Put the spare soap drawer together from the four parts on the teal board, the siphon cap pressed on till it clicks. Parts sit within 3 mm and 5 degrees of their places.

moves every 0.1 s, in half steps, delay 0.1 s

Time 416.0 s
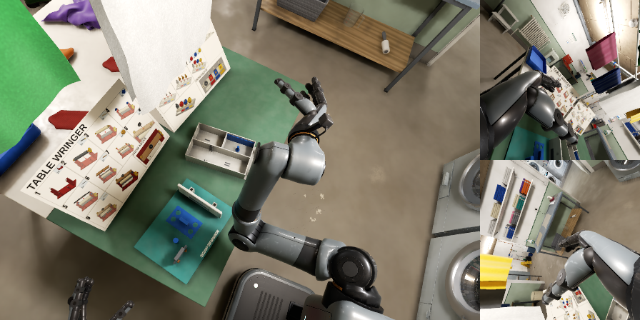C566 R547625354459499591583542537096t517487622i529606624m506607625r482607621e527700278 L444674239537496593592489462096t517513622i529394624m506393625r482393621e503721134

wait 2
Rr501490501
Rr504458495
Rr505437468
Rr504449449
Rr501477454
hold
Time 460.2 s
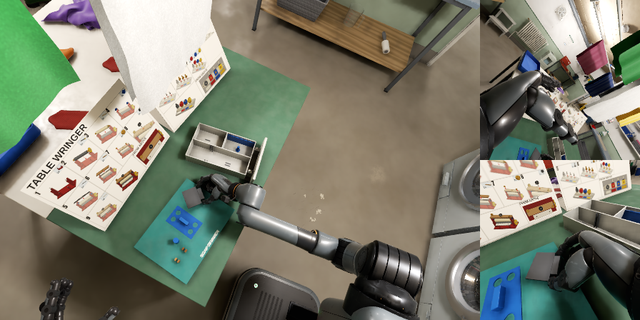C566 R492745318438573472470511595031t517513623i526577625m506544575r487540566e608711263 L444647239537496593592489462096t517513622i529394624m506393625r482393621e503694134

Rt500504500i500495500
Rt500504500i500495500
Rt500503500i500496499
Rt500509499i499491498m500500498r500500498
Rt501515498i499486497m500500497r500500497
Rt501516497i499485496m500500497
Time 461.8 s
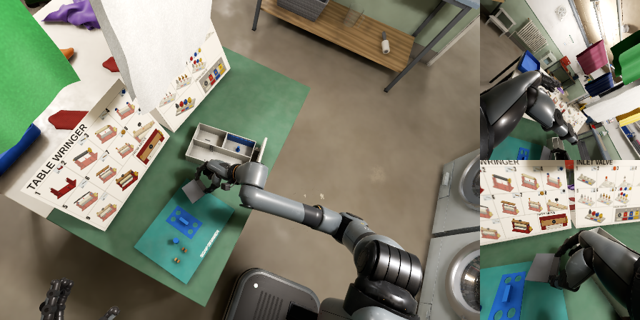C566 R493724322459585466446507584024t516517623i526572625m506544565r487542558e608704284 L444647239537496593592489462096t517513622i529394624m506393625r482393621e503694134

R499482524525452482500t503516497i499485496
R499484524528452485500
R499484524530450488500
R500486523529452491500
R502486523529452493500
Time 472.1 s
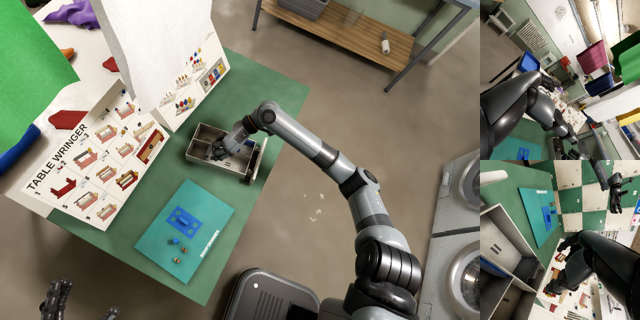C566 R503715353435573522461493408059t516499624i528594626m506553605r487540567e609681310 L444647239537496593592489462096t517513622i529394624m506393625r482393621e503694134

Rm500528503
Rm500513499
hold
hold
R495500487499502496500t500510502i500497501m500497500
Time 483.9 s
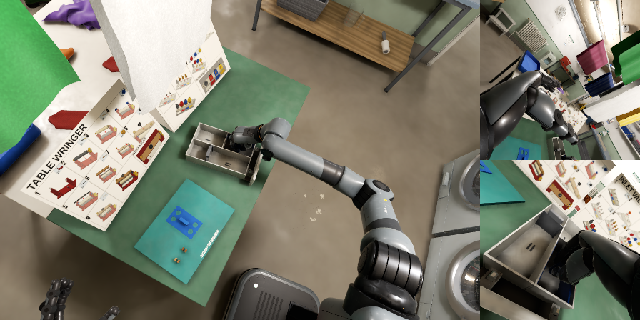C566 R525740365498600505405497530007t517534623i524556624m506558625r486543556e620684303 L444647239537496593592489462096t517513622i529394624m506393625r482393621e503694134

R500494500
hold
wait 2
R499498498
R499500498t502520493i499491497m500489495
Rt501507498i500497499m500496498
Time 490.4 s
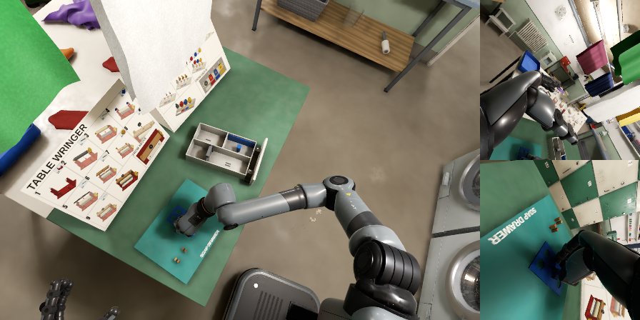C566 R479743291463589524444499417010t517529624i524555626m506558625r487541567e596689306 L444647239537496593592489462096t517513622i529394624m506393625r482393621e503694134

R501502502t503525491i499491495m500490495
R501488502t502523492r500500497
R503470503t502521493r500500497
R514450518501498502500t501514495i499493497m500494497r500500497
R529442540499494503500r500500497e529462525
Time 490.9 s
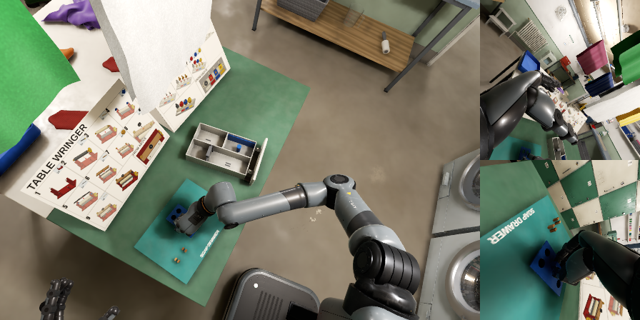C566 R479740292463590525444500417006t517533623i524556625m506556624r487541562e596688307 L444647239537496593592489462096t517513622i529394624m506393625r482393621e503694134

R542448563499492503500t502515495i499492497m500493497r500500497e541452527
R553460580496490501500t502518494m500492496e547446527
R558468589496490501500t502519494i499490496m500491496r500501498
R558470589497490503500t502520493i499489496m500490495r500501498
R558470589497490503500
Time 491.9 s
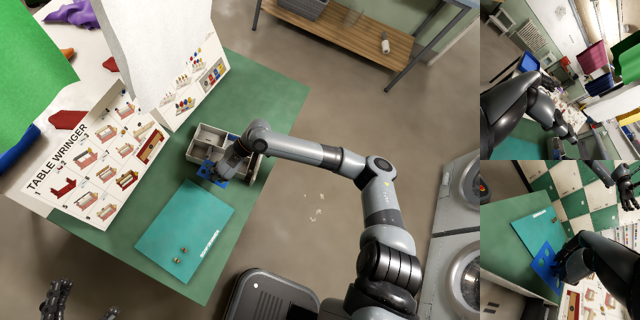C566 R506720333455588513459492409006t517533623i524556625m506556624r486542557e615669315 L444647239537496593592489462096t517513622i529394624m506393625r482393621e503694134

R559474591496490501500
R558476589496490501500e482484514
R557492587496490501500e473484515
R553512580496490501500
R537542556498494501500
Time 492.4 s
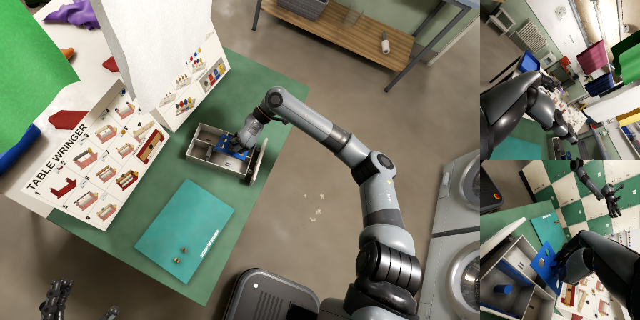C566 R521713356451587506468488406006t517533623i524556625m506556624r486542557e612666317 L444647239537496593592489462096t517513622i529394624m506393625r482393621e503694134

R521562533500496500500
R510558515
R504540505
R502522499t502517495i499491496m500492496
R501510497t502514496i499492497m500493497
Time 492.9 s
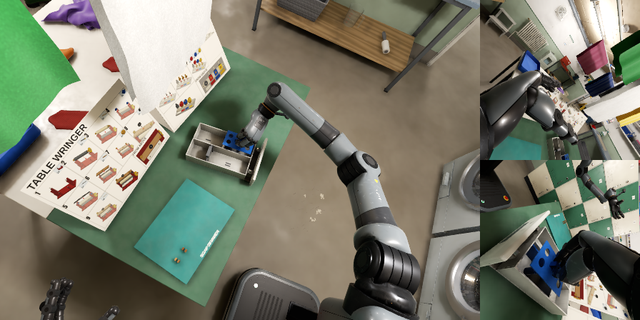C566 R527725365450587503472487405006t517533623i524556625m506556624r486542557e603670318 L444647239537497593592489462096t517513622i529394624m506393625r482393621e503694134

hold
R500500500
Rt501514496
hold
hold
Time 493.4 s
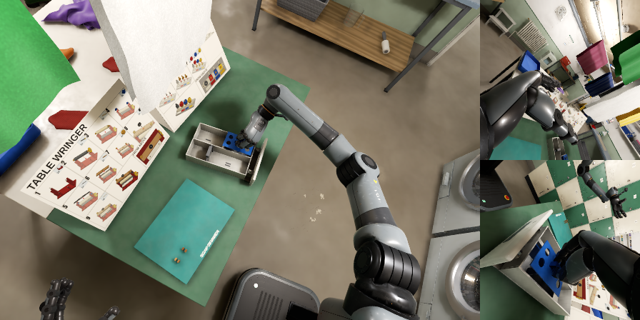C566 R527727365451587503472487405007t517532623i524556625m506556624r486542557e603671317 L444647239537496593592489462096t517513622i529394624m506393625r482393621e503694134

hold
R500500500499500503500
R502502499500500504500
R502504499500498504500
R503504501500498504500
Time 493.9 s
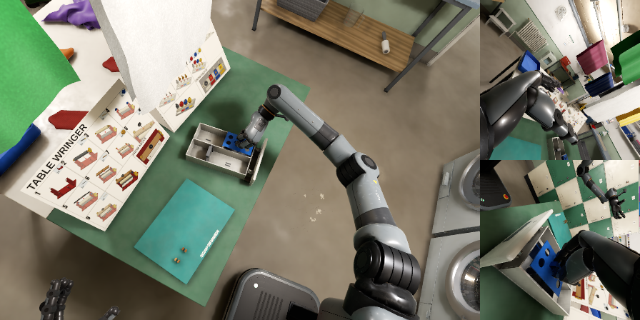C566 R527727365449586503472487405007t517532623i524556625m506556624r486542557e603671317 L444647239537496593592489462096t517513622i529394624m506393625r482393621e503694134

R503504501500500506500
R502504499
R502504499501498504500
R502506499
R500510500
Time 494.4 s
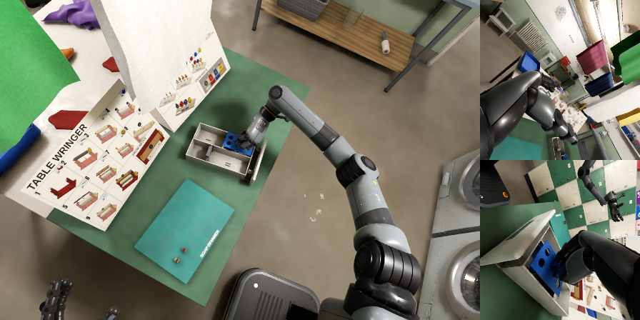C566 R527728365445584502474486404007t517532623i524556625m506556624r486542557e603672317 L444647239537496593592489462096t517513622i529394624m506393625r482393621e503694134

R501510502
R505506502
R510502503
R510500503
R508502503
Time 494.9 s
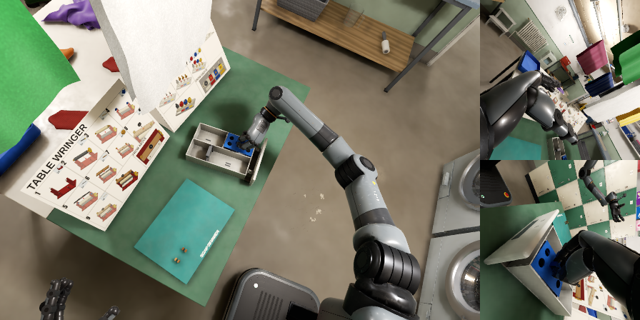C566 R528730365445584502474486404007t517532624i524556625m506556624r486542557e603673317 L444647239537496593592489462096t517513622i529394624m506393625r482393621e503694134

R502506499505500496500
R499508496509500490500
R496508495510500487500
R497508497508500488500
R497510499506500493500
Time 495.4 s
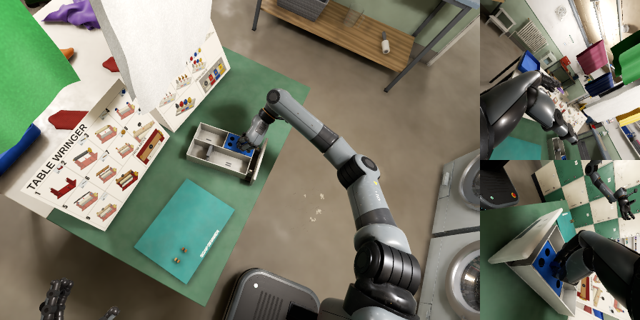C566 R528732365451587507474493404007t517532624i524556625m506556624r486542557e604672316 L444647239537496593592489462096t517513622i529394624m506393625r482393621e503694134

R497510499503500497500
R497510499
R500500500t501515495
Rt502516495i499491496m500492496
hold
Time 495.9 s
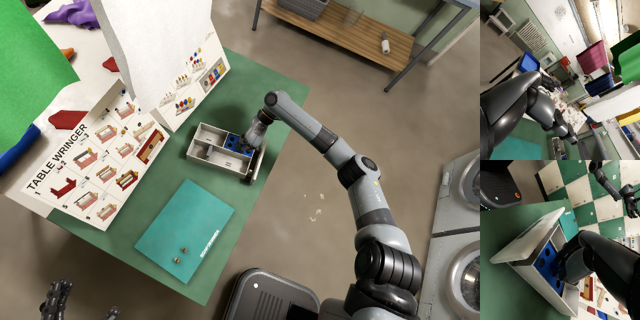C566 R528733365453588509473496404007t517532623i524556625m506556624r486542557e604672316 L444647239537496593592489462096t517513622i529394624m506393625r482393621e503694134

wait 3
Rt501511497i500494498m500494498
Rt500503499i500498499m500498499
Rt500499500i500501500m500501500
Rt500499500i500501500m500501500
Rt500498500i500502500m500502500
Rt500498500i500502500m500503500
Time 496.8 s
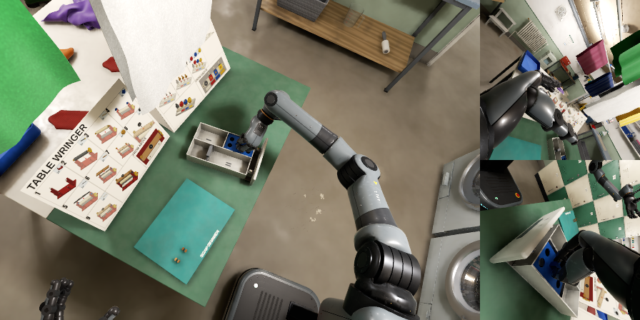C566 R528733365453588509473496404010t517530624i524558625m506557625r486542557e605672316 L444647239537496593592489462096t517513622i529394624m506393625r482393621e503694134

Rt500497500i500503500m500503500
Rt500499500i500504500
Rt500501500
hold
R500498500t500499500i501506500m500504500r500499502
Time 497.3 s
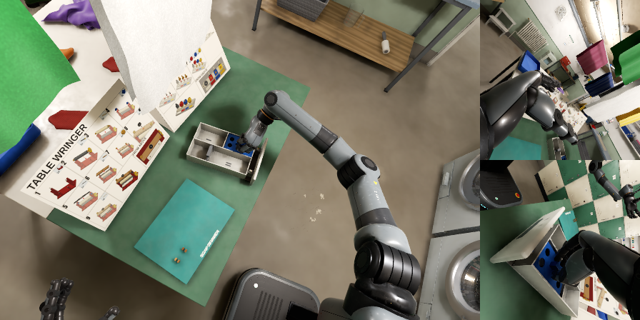C566 R528733365453588509473496404016t517529624i525562624m506560625r486542557e604672316 L444647239537496593592489462096t517513622i529394624m506393625r482393621e503694134

R504488499t500497500i501508500m500507500r500499505
R508474499502500499500i500505500m500506500r500498506
R514456497i500501500r500499506
R518438495r500499505
R520424497
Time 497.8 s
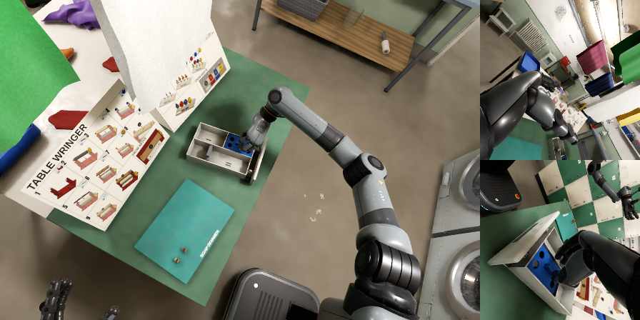C566 R530726365453588510473497404024t517526624i525568624m506567625r487540564e608670317 L444647239537496593592489462096t517513622i529394624m506393625r482393621e503694134

R520418497r500500502
R518424497e527464504
R514436497e520468503
R507454497e511478502
R506472498
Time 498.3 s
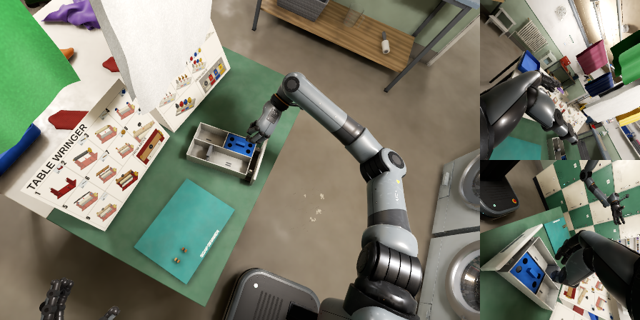C566 R535707364454588510473497404024t517526624i525567624m506567625r487540566e616662317 L444647239537496593592489462096t517513622i529394624m506393625r482393621e503694134

R504486500
R503494501
R500498500
hold
hold
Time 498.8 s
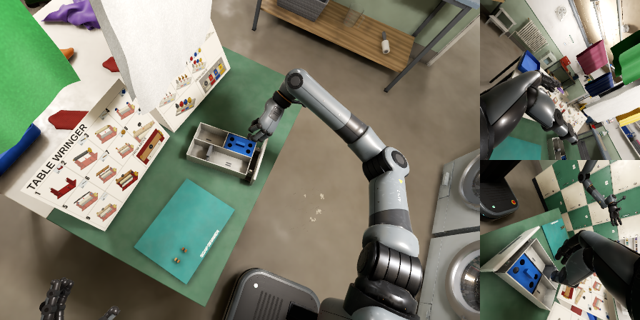C566 R535704364453588510473496404024t517526624i525567624m506567625r487540566e617660317 L444647239537496593592489462096t517513622i529394624m506393625r482393621e503694134

hold
hold
hold
hold
hold
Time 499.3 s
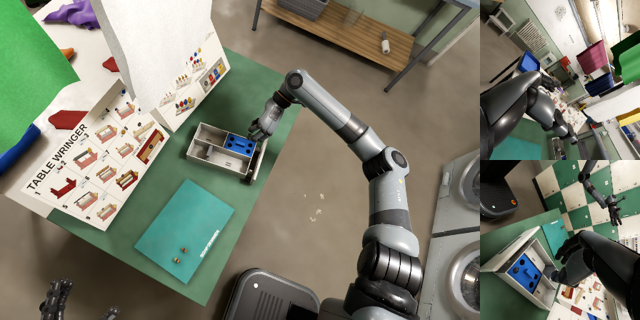C566 R535704364453588510473496404024t517526624i525567624m506567625r487540566e617660317 L444647239537496593592489462096t517513622i529394624m506393625r482393621e503694134

done
